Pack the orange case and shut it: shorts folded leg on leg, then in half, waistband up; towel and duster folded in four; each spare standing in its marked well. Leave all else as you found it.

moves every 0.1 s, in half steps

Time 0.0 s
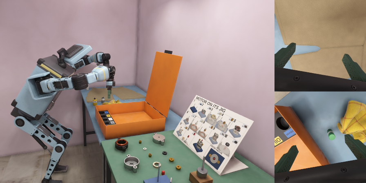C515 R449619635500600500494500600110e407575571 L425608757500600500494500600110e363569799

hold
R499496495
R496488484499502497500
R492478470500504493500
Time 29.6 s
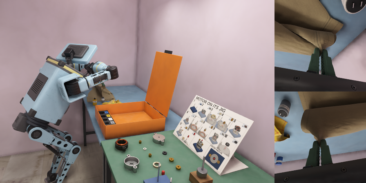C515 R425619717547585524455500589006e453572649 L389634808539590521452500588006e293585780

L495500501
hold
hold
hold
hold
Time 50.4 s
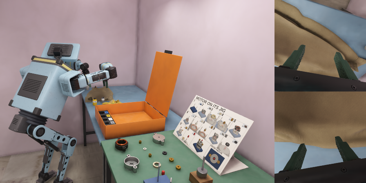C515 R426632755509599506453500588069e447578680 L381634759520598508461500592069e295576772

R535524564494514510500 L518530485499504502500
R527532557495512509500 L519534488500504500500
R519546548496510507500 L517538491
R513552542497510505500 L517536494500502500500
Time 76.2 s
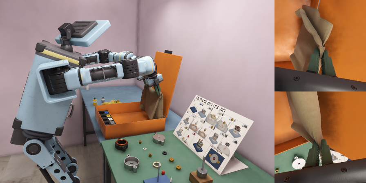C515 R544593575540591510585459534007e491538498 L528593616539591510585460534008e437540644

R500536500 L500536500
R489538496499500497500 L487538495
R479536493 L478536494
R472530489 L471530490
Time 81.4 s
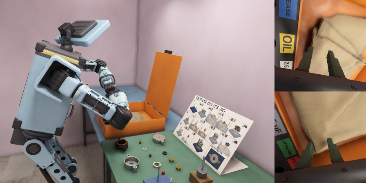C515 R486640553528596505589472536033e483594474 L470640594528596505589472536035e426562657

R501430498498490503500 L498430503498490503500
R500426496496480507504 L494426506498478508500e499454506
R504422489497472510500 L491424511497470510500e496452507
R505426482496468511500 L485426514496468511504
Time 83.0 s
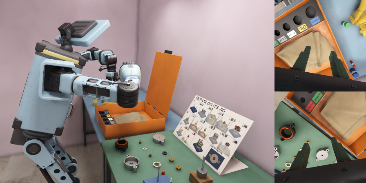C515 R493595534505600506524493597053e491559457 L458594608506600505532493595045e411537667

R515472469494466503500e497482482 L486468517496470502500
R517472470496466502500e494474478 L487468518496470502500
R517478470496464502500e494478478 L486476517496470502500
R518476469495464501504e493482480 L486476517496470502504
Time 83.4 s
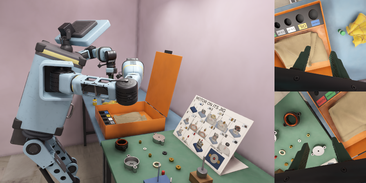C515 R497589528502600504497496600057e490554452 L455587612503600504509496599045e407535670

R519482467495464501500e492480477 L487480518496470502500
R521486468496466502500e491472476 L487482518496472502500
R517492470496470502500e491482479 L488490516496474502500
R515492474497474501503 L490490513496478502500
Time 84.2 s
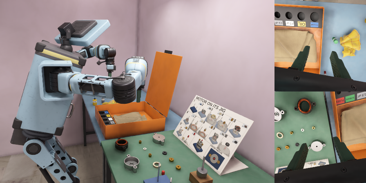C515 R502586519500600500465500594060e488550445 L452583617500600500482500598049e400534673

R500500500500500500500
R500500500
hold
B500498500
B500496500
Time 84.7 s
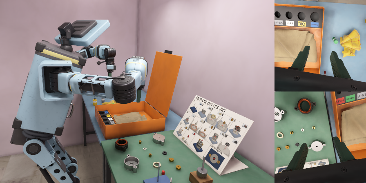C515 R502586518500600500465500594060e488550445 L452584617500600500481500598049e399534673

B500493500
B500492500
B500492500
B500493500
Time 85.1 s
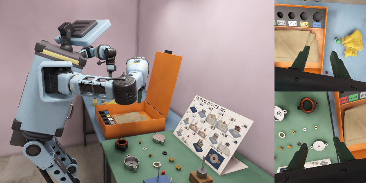C515 R503586515500600500465500594060e489550442 L453583613500600500481500598049e400534670

B500495500
hold
hold
hold
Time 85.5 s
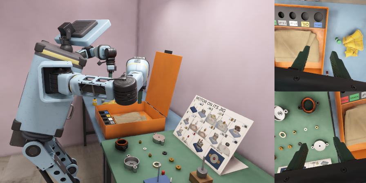C515 R504586514500600500465500594060e489550441 L453583613500600500481500598049e401534668

hold
hold
hold
hold
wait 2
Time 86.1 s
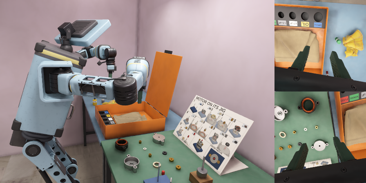C515 R504586514500600500465500594060e489550441 L453584613500600500481500598049e401534669

hold
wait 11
B496498500
B485492501
B472485502
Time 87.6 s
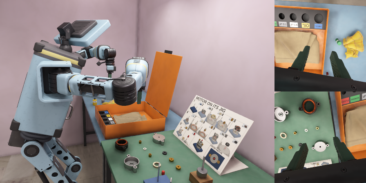C515 R502586512500600499465501594060e487550439 L451584611499600499481500598049e399534666

B460479503
B452475503
B449474504
B452475504
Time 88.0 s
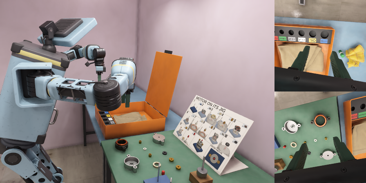C515 R485586495500600500464500593060e474550424 L433583593500600500480500598049e383534651

B460479503
B471485502
B485493501
B497497500
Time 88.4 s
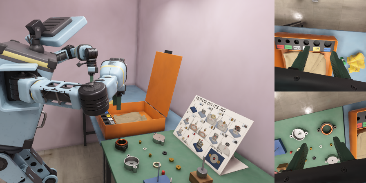C515 R476586486500600500463500593060e464550413 L424583584500600500480500598049e372534640

B502497500
B502493500
B500489500
B499484500
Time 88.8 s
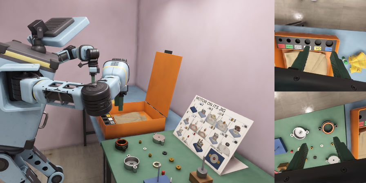C515 R479586484500600500463500593060e466550411 L427584582500600500480500598049e373534637

B499481500
B499478500
B500475500
B500472500
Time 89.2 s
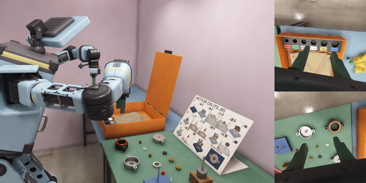C515 R482586475500600500463500593060e469550403 L430584573500600500480500598049e376534629

B500469500
B500467500
B500466500
B500464500
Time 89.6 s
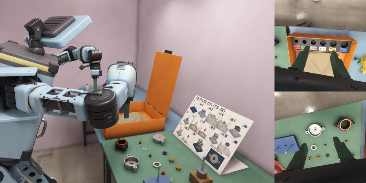C515 R488586461500600500463500593060e474550390 L435584559500600500480500598049e381534616

B500463500
B500462500
B500461500
B500461500
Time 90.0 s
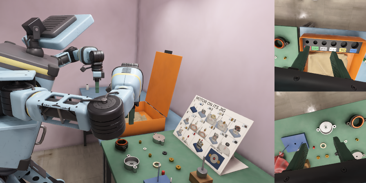C515 R493586446500600500463500593060e480550374 L441584543500600500480500598049e387534600

B500461500
B500461500
B500463500
B500464500
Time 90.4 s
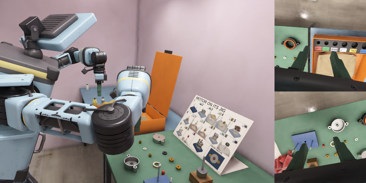C515 R499586432500600500463500593060e486550359 L447583530500600500480500598049e393534585

B500466500
B500468501
B500471500
B500473500
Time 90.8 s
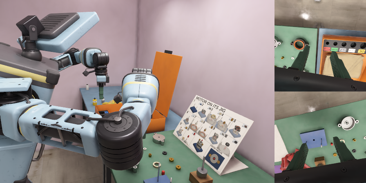C515 R504586418500600500463500593060e491550346 L452583515500600500480500598049e398534572

B500476500
B500479500
B500482500
B500485500
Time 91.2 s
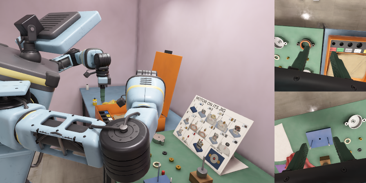C515 R507586410500600500463500593060e494550337 L455583507500600500479500598049e402534563

B500489500
B500493500
hold
B501498500
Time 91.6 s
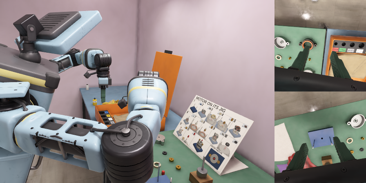C515 R508586407500600500463500593060e495550334 L456583505500600500479500598049e403534560

B504494500
B507488500
B511483500
B514478500
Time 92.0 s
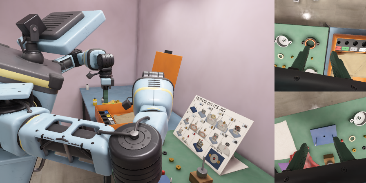C515 R513586403500600500463500593060e499550331 L461583501500600500479500598049e407534557

B517474500
B519470500
B521468500
B522466500
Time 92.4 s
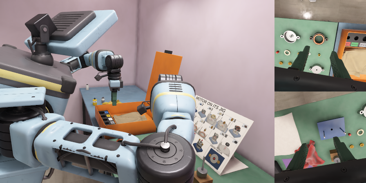C515 R526586394500600500463500593060e511550322 L474583492500600500479500598049e419534548

B523464500
B523463500
B523463500
B523464500
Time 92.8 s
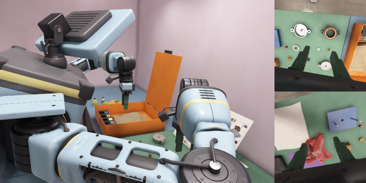C515 R541586383500600500463500593060e526550311 L489583480500600500479500598049e434534537

B523465500
B521468500
B519471500
B516475500
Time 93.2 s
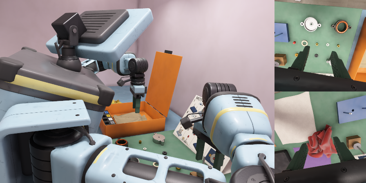C515 R555586373500600500463500593060e540550301 L502584471500600500479500598049e448534527

B513479500
B510483500
B508488500
B505494500
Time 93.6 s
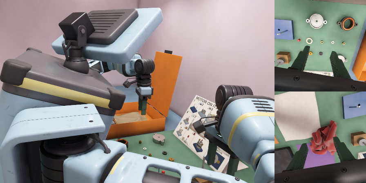C515 R561586368500600500463500593060e547550295 L509583466500600500479500598049e455534521

hold
hold
hold
hold
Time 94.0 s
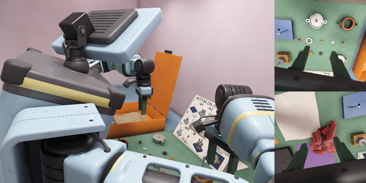C515 R560586369500600500463500593060e548550295 L508583467500600500479500598049e455534521

hold
hold
hold
hold
hold
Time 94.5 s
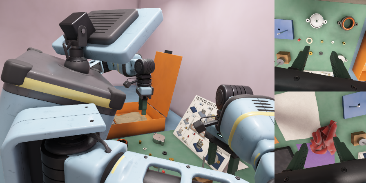C515 R561586369500600500463500593060e548550295 L508584466500600500479500598049e455534521

R500506500500496500500
R500514500501490498497
R502522501502484497500
R502528501504480498500
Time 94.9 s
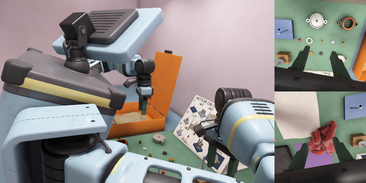C515 R561589369501600500457500590057e548551295 L509584466500600500479500598049e455534521

R501536503504476498500
R502540504505474496496
R501544505505472496500
R501544505505470496497
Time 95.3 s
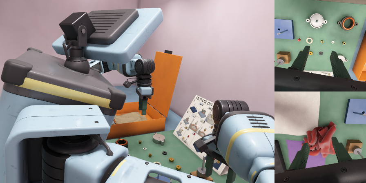C515 R561597370503600504440499580053e547555293 L509584466500600500480500598049e455534521

R502544508503470495500
R502544508503472495500
R502546508505472496500
R502546508505470496495
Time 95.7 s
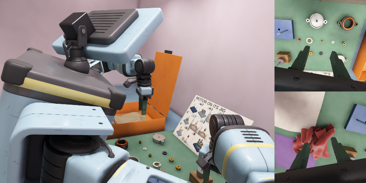C515 R562607372505600508424499565050e546560291 L509584466500600500479500598049e455534521

R501546510505470496500
R503546511505472496500
R502548513505472496500e497514498
R501548514504472498495
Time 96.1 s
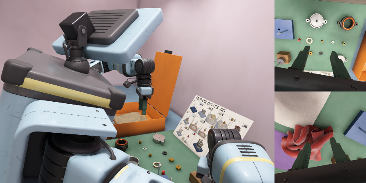C515 R562617374506599512412500547045e545564291 L509583466500600500479500598049e455534521

R501548519505472499500
R498550524505470499497
R498550529505470499500
R498548531505472499500
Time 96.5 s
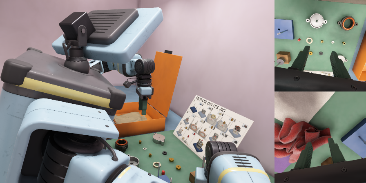C515 R562628379504598517404499526037e545569294 L509584466500600500479500598049e455534521

R500546528504474498500
R499540527504478498497
R500530521503484499500
R499520513503488499500
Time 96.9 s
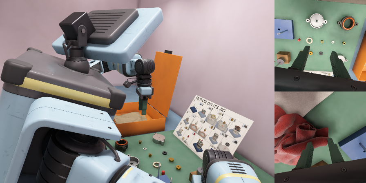C515 R562636385502598520401500510034e546574298 L509584466500600500479500598049e455534521

R499510506
R499504502500498500500
hold
hold
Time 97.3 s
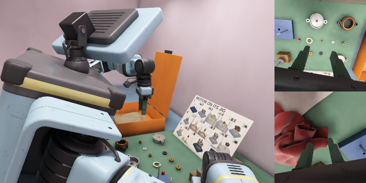C515 R562638385501598521400500507034e546574299 L509583466500600500480500598049e455534521

R498500499497500501497
R496502500493500500493
R491506500491500500500
R489506499488502500494
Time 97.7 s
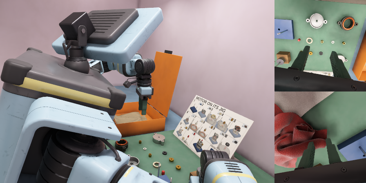C515 R560639385501599516400500507022e546574301 L509584466500600500479500598049e455534521

R489508496483502502500
R489510496483500502497
R490514497486500501500
R497514498490500501500
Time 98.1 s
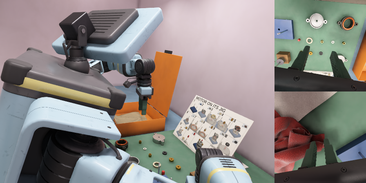C515 R558641385500600504400500508018e548575306 L509584466500600500479500598049e455534521

R501516498e503500511
R500518500e501502505
R500520500e501506503
R498520499
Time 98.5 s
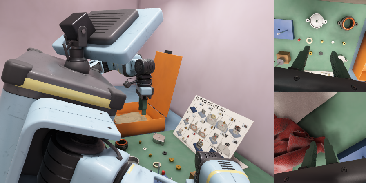C515 R558645384500600503400500508018e548576307 L509584466500600500480500598049e455534521

R500518500
R500516500500500500504
R500514500
R503510499500500500514
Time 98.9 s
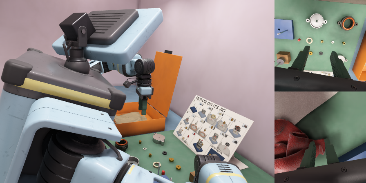C515 R558648384500600503400500508029e548577308 L508583466500600500480500598049e455534521

R507508500
R512504500500500500505
R512502500
R510502499
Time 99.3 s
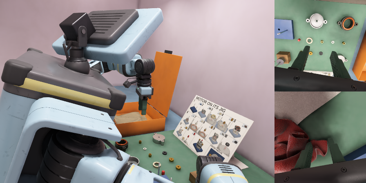C515 R560648384500600503400500508037e548577308 L508584466500600500479500598049e455534521

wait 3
R503502499
R503504499
R503506499
hold
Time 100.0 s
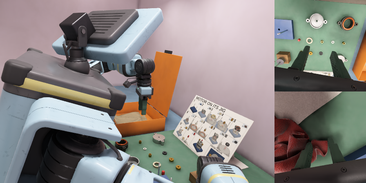C515 R561649384500600504400500508036e548578308 L508583466500600500479500598049e455534521

R500506500
hold
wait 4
R503506499500500500496
hold
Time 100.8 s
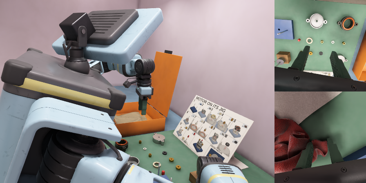C515 R561649384501600504400501508032e548578308 L508584466500600500479500598049e455534521

hold
R498504499
R498504499499500502496
R498506499
hold
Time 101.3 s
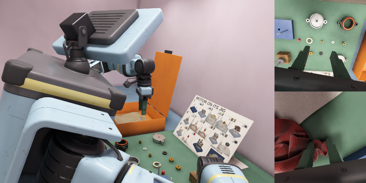C515 R561649384501600503400501508029e548578308 L509584466500600500479500598049e455534521

hold
R497506501499500502495
hold
hold
hold
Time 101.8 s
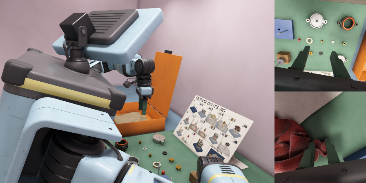C515 R561649384501600503400501508024e548578308 L509583466500600500479500598049e455534521

R496506500499498502495
hold
R496504500501500503500
hold
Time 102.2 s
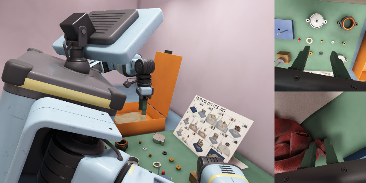C515 R561649384501600503400501508020e548578308 L509584466500600500479500598049e455534521

R495506501499500502496
hold
hold
hold
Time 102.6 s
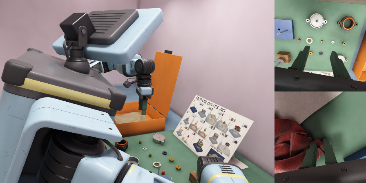C515 R561649384501600503400501508017e548578308 L509583466500600500479500598049e455534521

R494506499501498503494
hold
hold
R493506500499500502500
R495506501499500502497
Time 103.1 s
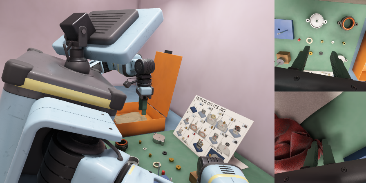C515 R561649384501600504400501508012e548578308 L509584466500600500479500598049e455534521

R496506500499500502505
R494506499
R494506499501500503509
R494506499499498502504
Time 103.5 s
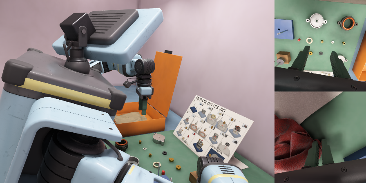C515 R561649384501600504400501508010e548578308 L509584466500600500479500598049e455534521

R494506499499498502500
hold
hold
R496508500498500503490
hold
